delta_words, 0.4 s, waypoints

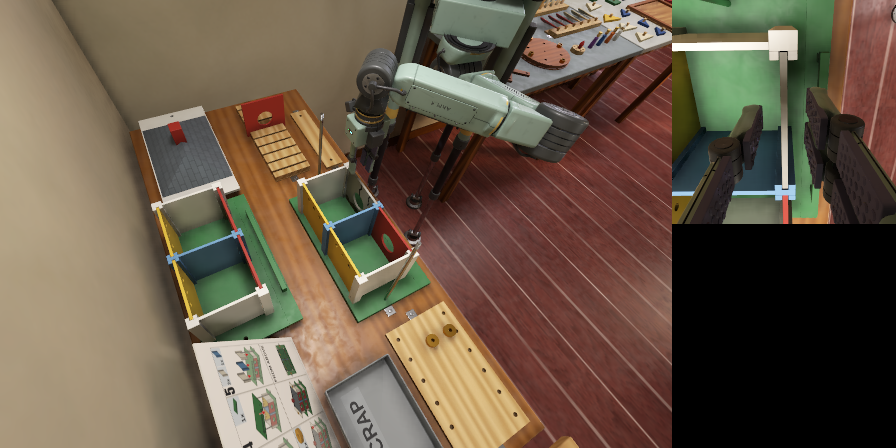R 105 594 564, 0 100 0, 89 0 46, 30. Base. Camera 771, 6 84 54, 100 -7 0

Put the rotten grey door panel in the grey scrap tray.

R right 1 down 54 away 1 tipaway 0 close 12 B500500500
